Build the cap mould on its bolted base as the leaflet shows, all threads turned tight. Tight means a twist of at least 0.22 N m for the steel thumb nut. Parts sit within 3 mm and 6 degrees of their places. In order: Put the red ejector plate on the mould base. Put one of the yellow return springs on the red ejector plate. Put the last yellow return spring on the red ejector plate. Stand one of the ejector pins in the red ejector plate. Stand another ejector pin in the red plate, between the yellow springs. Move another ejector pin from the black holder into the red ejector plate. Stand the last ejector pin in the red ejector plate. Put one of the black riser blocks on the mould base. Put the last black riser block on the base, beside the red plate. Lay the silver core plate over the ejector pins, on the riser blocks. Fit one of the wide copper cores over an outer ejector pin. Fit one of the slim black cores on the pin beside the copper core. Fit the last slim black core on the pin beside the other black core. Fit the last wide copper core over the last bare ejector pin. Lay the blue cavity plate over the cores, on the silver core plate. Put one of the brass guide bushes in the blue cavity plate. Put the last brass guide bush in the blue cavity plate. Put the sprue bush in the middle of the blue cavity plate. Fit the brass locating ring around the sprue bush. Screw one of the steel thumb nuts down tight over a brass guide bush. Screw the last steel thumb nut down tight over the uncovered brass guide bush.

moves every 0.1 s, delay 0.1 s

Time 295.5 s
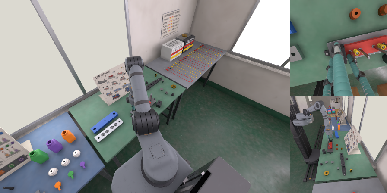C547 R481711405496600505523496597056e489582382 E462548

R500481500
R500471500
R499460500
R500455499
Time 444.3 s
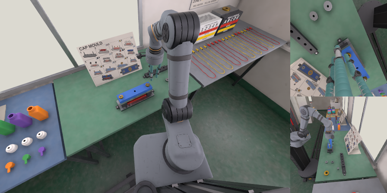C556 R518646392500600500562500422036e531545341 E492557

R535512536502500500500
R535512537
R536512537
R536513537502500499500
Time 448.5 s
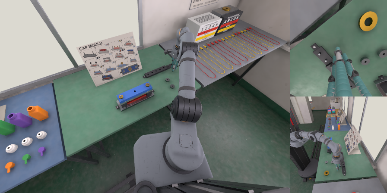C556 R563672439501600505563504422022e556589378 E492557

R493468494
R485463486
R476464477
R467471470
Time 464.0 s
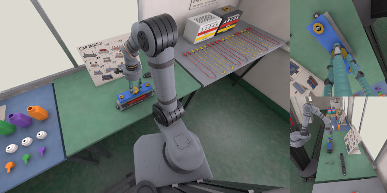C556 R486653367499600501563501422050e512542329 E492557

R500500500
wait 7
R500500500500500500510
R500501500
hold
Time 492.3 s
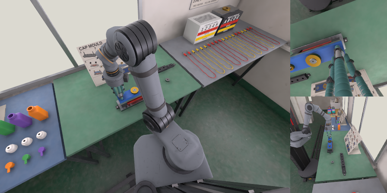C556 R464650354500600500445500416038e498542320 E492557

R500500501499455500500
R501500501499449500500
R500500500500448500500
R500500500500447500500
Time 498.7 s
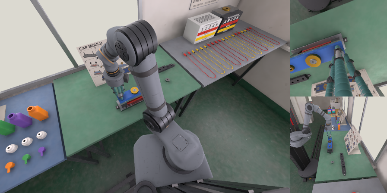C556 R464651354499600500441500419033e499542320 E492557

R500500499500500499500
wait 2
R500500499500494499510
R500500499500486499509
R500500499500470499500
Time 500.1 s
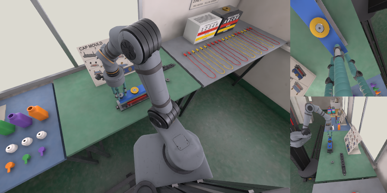C556 R464651354500600501572500430042e501543323 E492557

R500500500499448500500
R501500500500448500500
R500500501500448501500
R500500500499448500500
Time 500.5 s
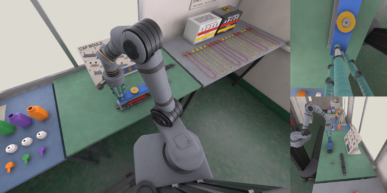C556 R464651354501600501600499502042e503543324 E492557

R500500500499448500500
R500500500499448500500
R500500500499448500500
R500500500500448500500
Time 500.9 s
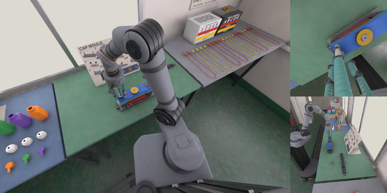C556 R464651354500600500568499573042e504544326 E492557

R500500501500448500500
R500500500499447500500
R500500500499447500500
R500500500499448500500
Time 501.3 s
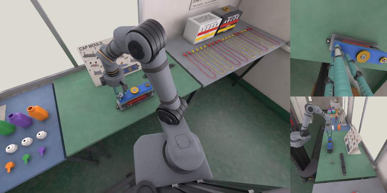C556 R464650354500600500495500600042e505545326 E492557

R500500500500448500500
R500500500500448500500
R500500500499448500500
R500500500499448500500
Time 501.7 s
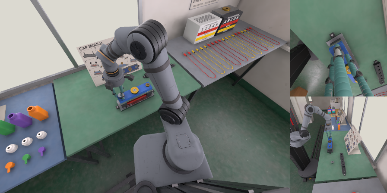C556 R464650354500600501425500566042e506545327 E492557

R500500500500447500500
R500500500500447500500
R500500500499452500500
R500500500499470500500
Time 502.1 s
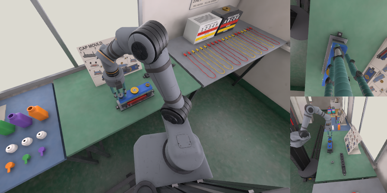C556 R464650354500600501400501491042e507546327 E492557

R500500500
hold
hold
R500500500500506500487
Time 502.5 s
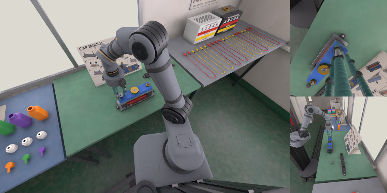C556 R464650354501600500406500465042e507546328 E492557

R500500500500514500500
R500500500501530500500
R500500500501545500500
R500500500500552500500
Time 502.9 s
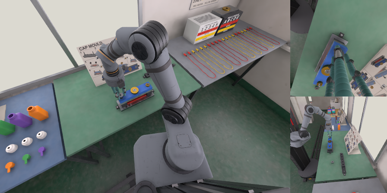C556 R464650354500600500401500489034e507546327 E492557

R500500500500553500500
R500500500500553500494
R499500500500554500500
R499500500500554500500
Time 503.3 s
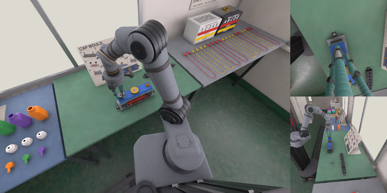C556 R465651354500600500423500563033e506545327 E492557

R499500500501553500500
R499500500501553500500
R499500500501553500500
R499500500500553500500
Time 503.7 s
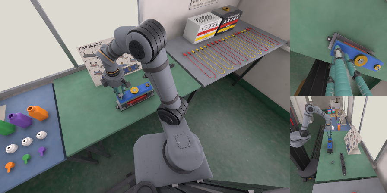C556 R464651354500600500494500600033e505545326 E492557

R499500500500553500500
R499500500501553500500
R499500500501553499500
R500500500500554499500
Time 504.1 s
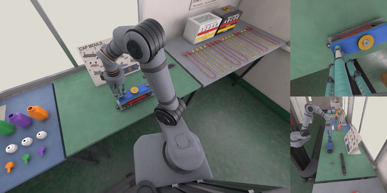C556 R464651354500600500568500573033e504544326 E492557

R500500500500554500500
R500500500501553500500
R500500500501553500500
R500500500501553500500
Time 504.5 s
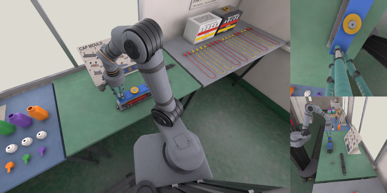C556 R464651354500600500600500501033e503543324 E492557

R500500500501553499500
R500500500501553499500
R500500500501551499500
R500500500500539500500
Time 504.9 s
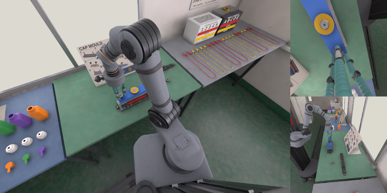C556 R464651354500600500569500428033e501543323 E492557

R500500500500525500500
R500500500500519499500
R500500500500519499500e501500501
R500500500500518500500
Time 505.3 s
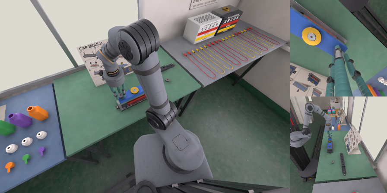C556 R464651354500600500530500405033e500542322 E492557

R500500500500517500500
R500500499500514500500
R500500499500509500500
R500500499500507500500
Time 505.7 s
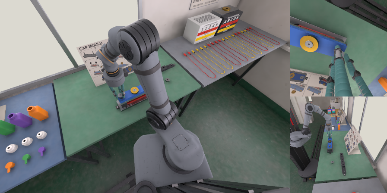C556 R464651354500600500506500400033e500543322 E492557

R500500499500507500500
R500500499500506500500
R500500499500506500500
R500500499500507500500
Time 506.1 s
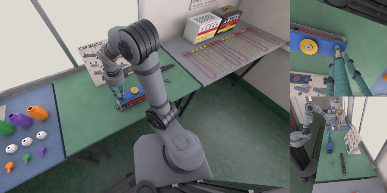C556 R464651354500600500496500400033e500542322 E492557

R500500500500498500500
hold
hold
hold
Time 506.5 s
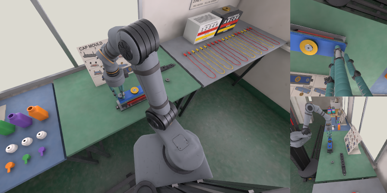C556 R464651354500600500495500400033e500542322 E492557

hold
R500500500500504500500
R500500500500511500500
R500500500500517500500
R500500500500519500500
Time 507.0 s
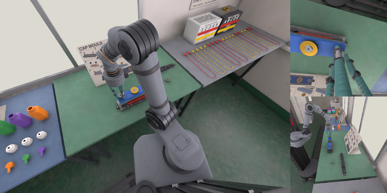C556 R464651354500600500489500401033e500542322 E492557

R500500500500513500500
hold
hold
R500500500500502500515
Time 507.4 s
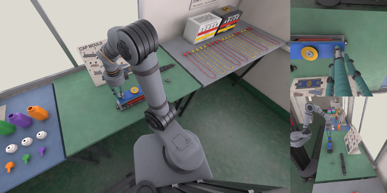C556 R464651354500600500472500404033e499542322 E492557

hold
hold
hold
hold
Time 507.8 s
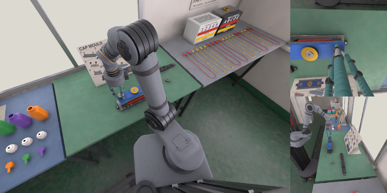C556 R464651354500600500471500404047e499542322 E492557

hold
R500499500
R500495500
R500490500
R503482501
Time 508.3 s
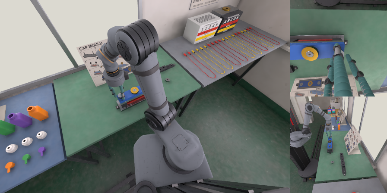C556 R464650354500600500470500404048e500542321 E492557

R508477505500498500500
R521482515500494500500
R533492523500490500500
R537499526499486500500
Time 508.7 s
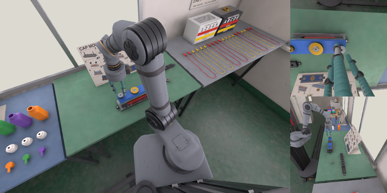C556 R469642358500600501475500403048e505540320 E492557

R535501523499483500500
R532502522500481500500
R532502522501481499500
R533501522500482499500
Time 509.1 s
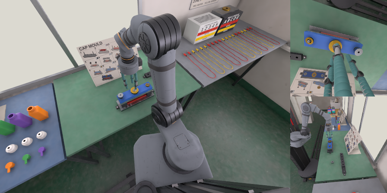C556 R484642368499600500499500400048e514540326 E492557

R533501522500482500500
R532502522500482500500
R532502522500482500500
R532502522501481500500
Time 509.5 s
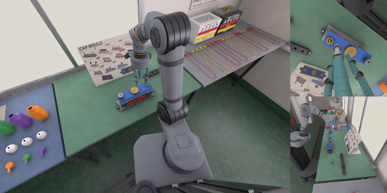C556 R498642378500600499527500404048e522541332 E492557

R532501522501481500500
R532501522500482500500
R533502522500482500500
R533502523501482500500
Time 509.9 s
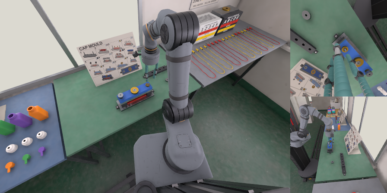C556 R512643388500600499553500415048e529543338 E492557

R532501522501482500500
R532501522500481500500
R532502522500481500500
R532503522501482500500
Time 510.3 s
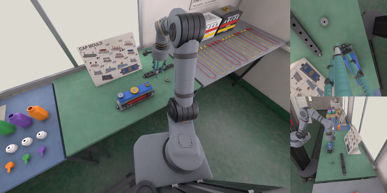C556 R527644398500600499575500433048e537547346 E492557

R532504522501482500500
R531510521501482500500
R529519520500483500500
R523530517501486500500
